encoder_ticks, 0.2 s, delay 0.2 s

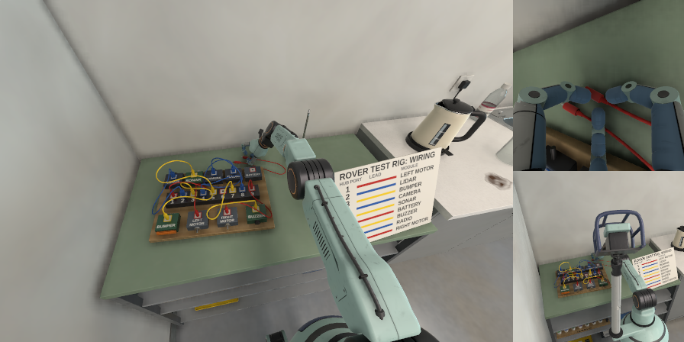R joints 1 77 28 36 50 111, 791 103 865, 38 44 -81, -53 -62 -58, 22, tips 0 -19 133, 16 9 132, -17 9 133. Torso joints 302. Base. Camera 49 196 1554, 67 -12 -73, -18 -98 0
2055,2923,2370,2454,2618,3313,22,0,-19,133,16,9,132,-17,9,133,302,0,0,2048

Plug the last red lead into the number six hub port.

2054,2964,2304,2445,2640,3326,22,0,-20,133,17,9,132,-17,10,132,302,0,0,2048
